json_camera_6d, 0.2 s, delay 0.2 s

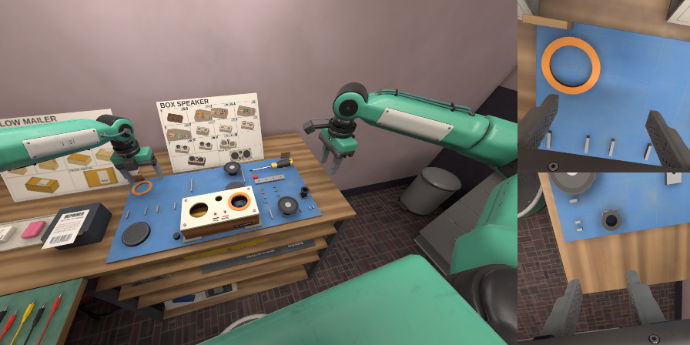R 224 -24 586, 1 72 70, -26 -67 69, 46. L -421 20 677, 0 72 69, 98 -15 15, 92. Base. Camera 573, 0 -72 -70
{"right": {"position": [0.224, -0.024, 0.586], "rotation": [-0.967, 0.184, -0.178, -0.256, -0.674, 0.693], "gripper": 0.046}, "left": {"position": [-0.421, 0.020, 0.677], "rotation": [-0.214, -0.677, 0.705, 0.977, -0.150, 0.152], "gripper": 0.092}, "base": [0.000, 0.000, 0.000]}

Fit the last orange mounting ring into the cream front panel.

{"right": {"position": [0.223, -0.024, 0.585], "rotation": [-0.967, 0.184, -0.178, -0.256, -0.674, 0.693], "gripper": 0.046}, "left": {"position": [-0.472, 0.029, 0.705], "rotation": [-0.238, -0.676, 0.697, 0.971, -0.162, 0.174], "gripper": 0.092}, "base": [0.000, 0.000, 0.000]}
